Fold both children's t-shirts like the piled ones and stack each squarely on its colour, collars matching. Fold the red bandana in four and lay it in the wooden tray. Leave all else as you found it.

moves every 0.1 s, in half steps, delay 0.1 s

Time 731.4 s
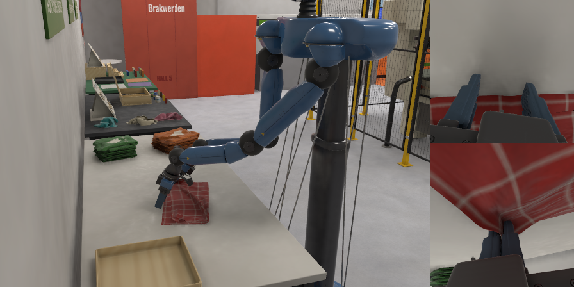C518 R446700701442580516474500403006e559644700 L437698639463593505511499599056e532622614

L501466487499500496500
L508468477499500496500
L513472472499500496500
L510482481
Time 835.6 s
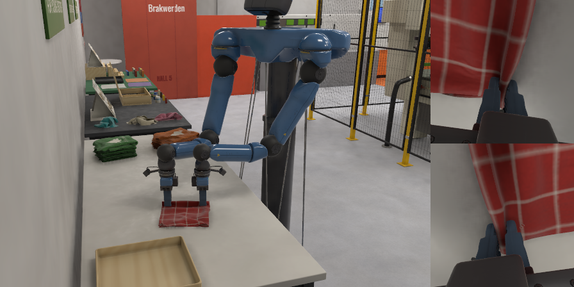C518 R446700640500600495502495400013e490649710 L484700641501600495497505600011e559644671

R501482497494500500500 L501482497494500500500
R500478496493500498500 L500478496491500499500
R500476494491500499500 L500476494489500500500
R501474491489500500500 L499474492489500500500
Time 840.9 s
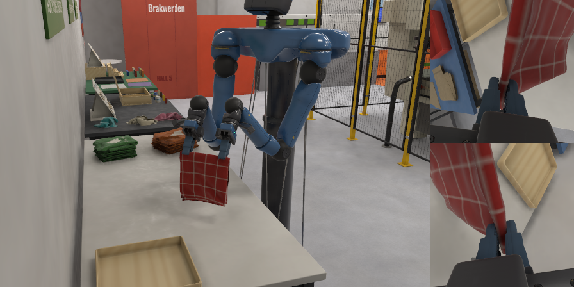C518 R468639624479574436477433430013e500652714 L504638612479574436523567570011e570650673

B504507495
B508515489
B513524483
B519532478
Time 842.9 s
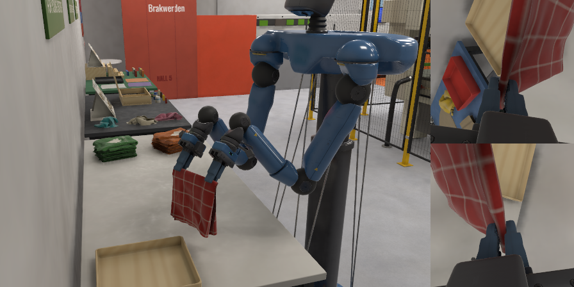C518 R464639581455574450450433445012e530652651 L492639556455574451550567555012e577650585

L500498506
hold
hold
hold
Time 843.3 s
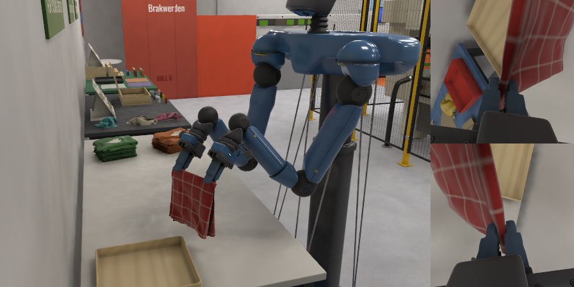C518 R464639581454574451449433446012e530652649 L491639555454574451551567554012e576650582

hold
hold
hold
hold
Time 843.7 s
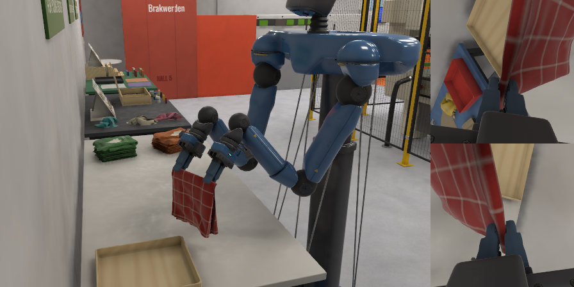C518 R464639580454574451450433446012e530652649 L491639555454574451551567554012e576650582

hold
hold
hold
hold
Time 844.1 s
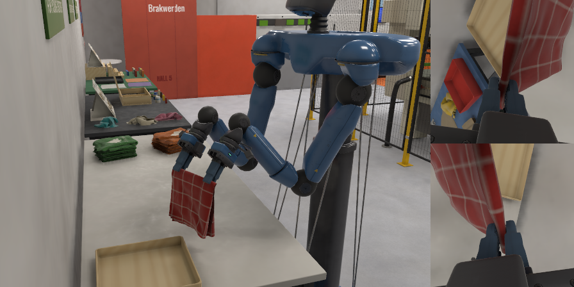C518 R464639581454574451449433446012e530652649 L491638555454574451551567554012e576650582

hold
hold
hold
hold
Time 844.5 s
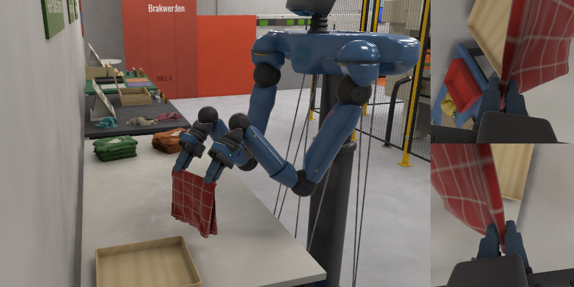C518 R464639581454574451450433446012e530652649 L491638555454574451551567554012e576650582

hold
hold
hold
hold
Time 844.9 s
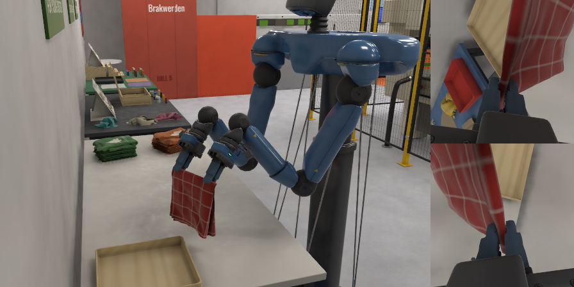C518 R464639581454574451450433446012e530652649 L491638555454574451551567554012e576650582

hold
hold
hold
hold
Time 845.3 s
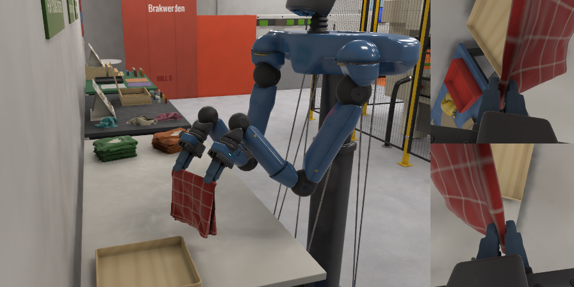C518 R464639581454574451450433446012e530652649 L491638555454574451551567554012e576650582

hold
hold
R498498494500502500500 L498498494500502500500
R495496487498504501500 L492496486498504501500
R491494476499506503500 L485496472499506503500
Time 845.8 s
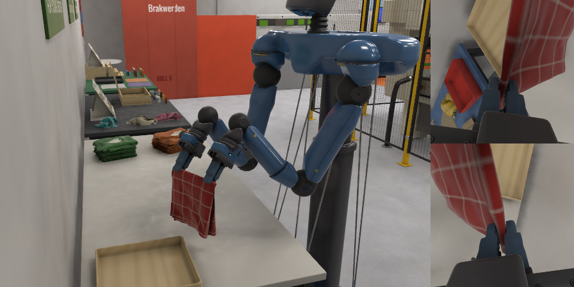C518 R464638580454574451449433446012e530652648 L491638555454574451551567554012e576650582

R488494468499510503500 L479494463499508503500
R484492463497512503500 L476494456499510503500
R481492462497510503500 L474494454497510503500
R481492462499510503500 L473492457497510503500
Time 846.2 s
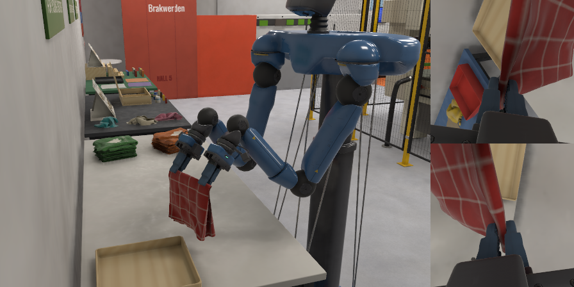C518 R461637574449572453447431451012e528651644 L487637547450573453553568550012e575649578

R482494464497512503500 L472492460497510503500
R480494465497512503500 L472494460497510503500
R478494466497512503500 L470496460499510503500
R477494468497512503500 L470494460499512503500
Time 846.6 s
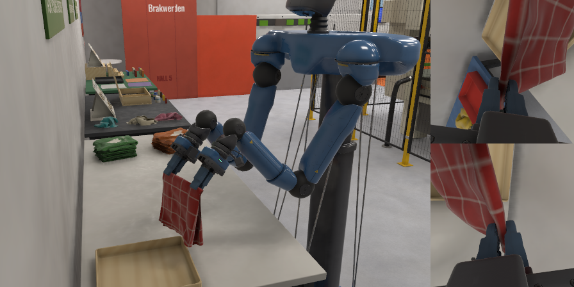C518 R456636566444571457444429456012e526648638 L480636538445571456555570544012e572647574

R477496468497510503500 L470496460497512503500
R475496469499510503500 L469496463498510505500
R476498471499510503500 L467498465498510505500
R475498469497510503500 L465498466497510503500
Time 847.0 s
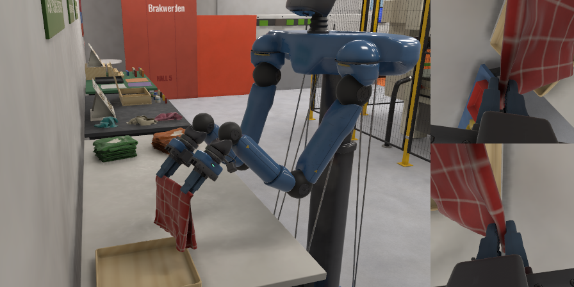C518 R451635558439569461442428462012e524645632 L473635529440569460557572539012e569645569

R473498470498508505500 L465498464497508503500
R471498470498508505500 L465498464500508504500
R473500468497508503500 L464498462500508504500
R471500468499508503500 L463498465497508503500
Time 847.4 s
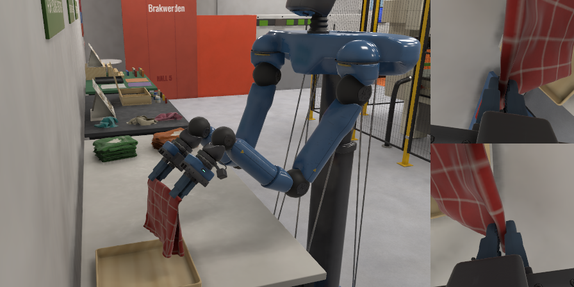C518 R445635552435566464442425467012e521641627 L465635521436567463558574534012e565642564

R471498468500506504500 L463498465497506503500
R470500471498506505500 L461500466498506505500
R470500473497508503500 L461500466500508504500
R468500474497508503500 L460500468499508503500
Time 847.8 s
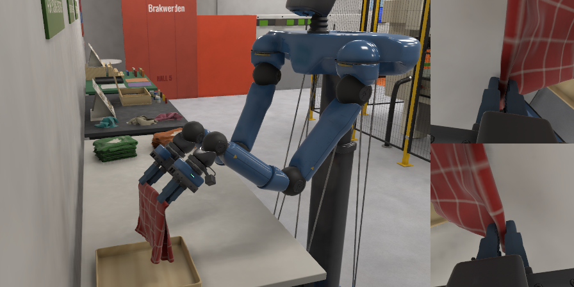C518 R438635544431564467442423471012e518637622 L457635513432565466558576530012e561638559

R468500474497506503500 L460500468497508503500
R465500477499506503500 L461500470498508505500
R464500480500508504500 L459500473498508505500
R466502483498508505500 L456500476497506503500
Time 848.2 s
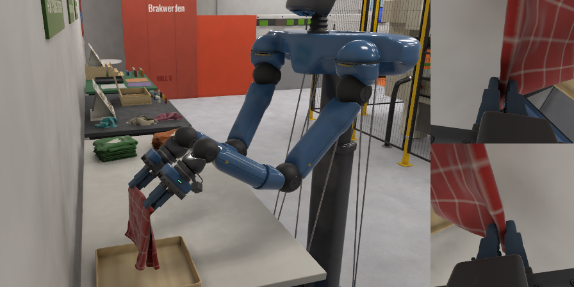C518 R431636539428562470443422476012e515631617 L448636506428563469557578525012e556632554

R466502485497506503500 L457502478499506503500
R461504487499506503500 L456502481500508504500
R459508488499506503500 L453504484498506505500
R459512488499504503500 L449508485498506505500
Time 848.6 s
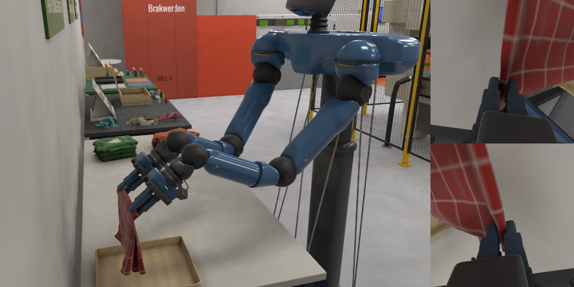C518 R423637535425560473444420480012e511625613 L438636500425561473557580521012e550625550

R462514489499504503500 L447512486
R469518491499504503500 L453518488499504503500
R476522494499502503500 L460522492499506503500
R486528497 L476530494499504503500
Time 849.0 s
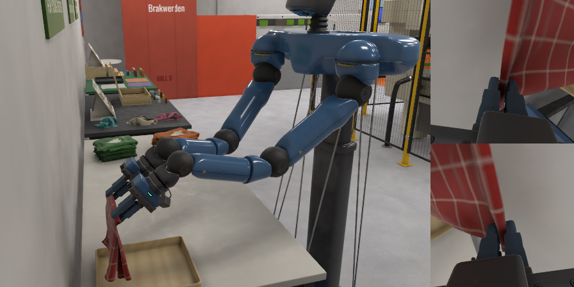C518 R414640532423558476444419482012e507619610 L427639497423558475555581518012e543615547

R490532497 L487534499
R496526500 L494532500
R500516500 L496520501
R502508499 L501510502
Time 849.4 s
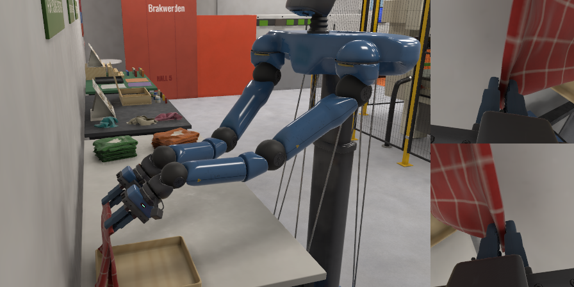C518 R411647532422558475445418483012e506618610 L423646496422557476555582517012e541609545

hold
hold
hold
L500500500
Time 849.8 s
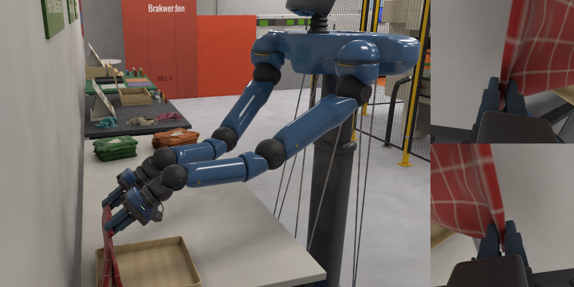C518 R412648532422558475445418483012e506618610 L423648496422557476555582517012e540609545

hold
hold
hold
hold
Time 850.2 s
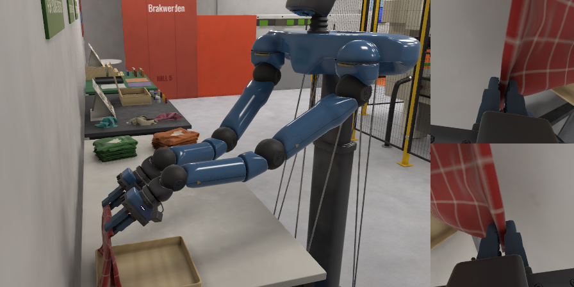C518 R412648532422558475445418483012e506618610 L423648496422557476555582517012e540609545

hold
hold
hold
hold
